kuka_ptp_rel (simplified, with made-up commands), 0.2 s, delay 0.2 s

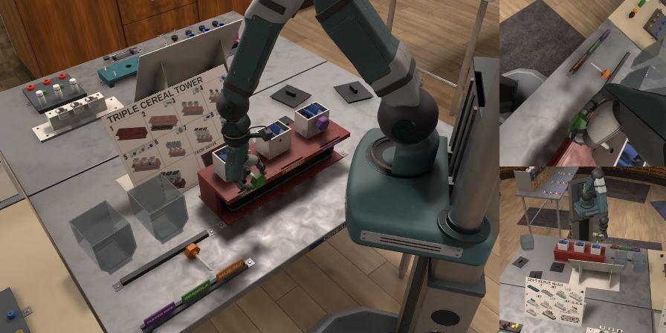R joints 4 31 127 25 -55, 404 -62 970, -42 -45 -79, 47 64 -61, 18, tips 15 24 124, 15 70 125, 7 44 63. Torso joints 763. Base. Camera 136 802 1811, 24 -71 -66, -96 -28 -4

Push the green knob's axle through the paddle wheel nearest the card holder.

PTP_REL {A1 0.25, A2 0.49, A3 -1.03, A4 0.54, A5 -0.25}
GRIP(2.5)
